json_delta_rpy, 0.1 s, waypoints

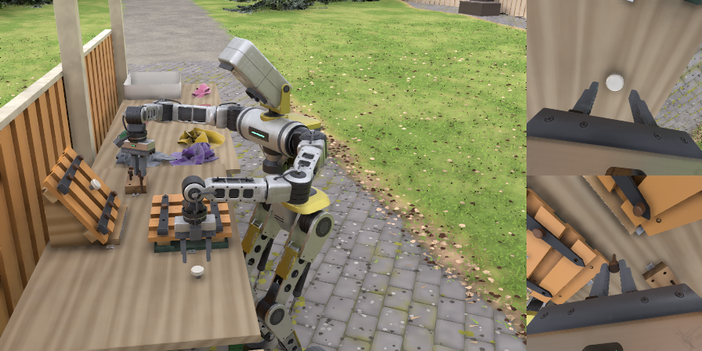R 483 -204 151, 0 0 -100, 51 -86 0, 18. L 551 298 68, 0 0 -100, -88 48 0, 55. Base. Camera 1168 1409 818, -56 -74 -37, -80 61 1

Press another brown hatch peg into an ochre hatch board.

{"right": {"position": {"x": 10.9, "y": 70.4, "z": 10.7}, "rotation": {"roll": 0.2, "pitch": -0.1, "yaw": 0.0}, "grip": 0.00}, "left": {"position": {"x": 0.1, "y": 0.1, "z": 0.3}, "rotation": {"roll": 0.1, "pitch": 0.2, "yaw": -0.4}}}
